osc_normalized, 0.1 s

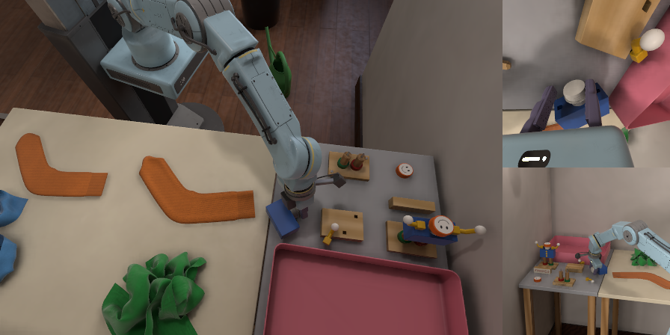R 720 -346 36, 26 -22 -94, 72 -60 34, 47. Camera 713 -565 701, -22 38 -90, 91 40 -5

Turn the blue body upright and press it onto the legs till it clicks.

[0.000, 0.000, 0.000, 0.000, 0.000, 0.000, 0.81]
